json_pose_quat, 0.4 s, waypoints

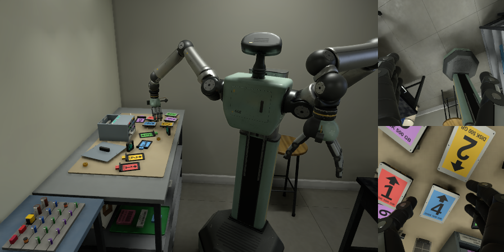R -19 -738 82, -2 1 -100, 53 85 0, 82, tips 0 -50 145, 23 48 147, 0 49 147, -23 48 147. L 495 341 330, 0 0 -100, 0 -100 0, 126, tips 0 76 145, 23 -74 147, 0 -74 147, -23 -74 147. Base. Camera 1260 381 718, -77 -50 -39, -55 83 2
{"right": {"position": [-0.019, -0.738, 0.082], "rotation": [0.013, -0.277, -0.961, -0.002], "gripper": 0.082, "thumb": [0.000, -0.050, 0.145], "index": [0.023, 0.048, 0.147], "middle": [0.000, 0.049, 0.147], "ring": [-0.023, 0.048, 0.147]}, "left": {"position": [0.495, 0.341, 0.330], "rotation": [0.000, 1.000, 0.000, -0.001], "gripper": 0.126, "thumb": [0.000, 0.076, 0.145], "index": [0.023, -0.074, 0.147], "middle": [0.000, -0.074, 0.147], "ring": [-0.023, -0.074, 0.147]}, "base": [0.000, 0.000, 0.000]}

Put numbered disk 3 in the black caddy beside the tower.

{"right": {"position": [-0.162, -0.758, 0.082], "rotation": [0.007, -0.482, -0.876, 0.000], "index": [0.023, 0.049, 0.147], "ring": [-0.023, 0.049, 0.147]}, "left": {"rotation": [0.000, 1.000, 0.000, 0.000]}}
